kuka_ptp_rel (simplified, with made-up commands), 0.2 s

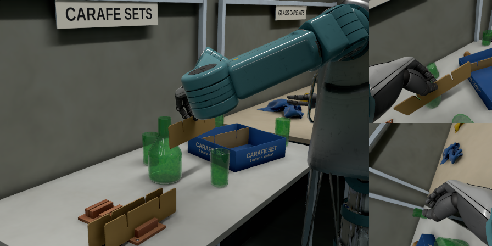R joints -38 52 6 113 103 24 57, 411 -421 169, 86 51 7, 49 -79 -36, 16, tips 15 31 124, 21 62 126, 4 63 126. L joints 57 57 -65 125 40 -62 75, 470 162 201, 6 -34 -94, -100 1 -6, 0, tips 16 -39 124, 21 -53 125, 4 -52 125. Torso joints 379. Base. Camera -238 1151 506, 58 -77 -26, -80 -60 1

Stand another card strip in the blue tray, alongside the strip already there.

L: PTP_REL {A1 0.04, A2 -8.75, A3 -1.48, A4 0.17, A5 -5.35, A6 -6.97, A7 4.08}
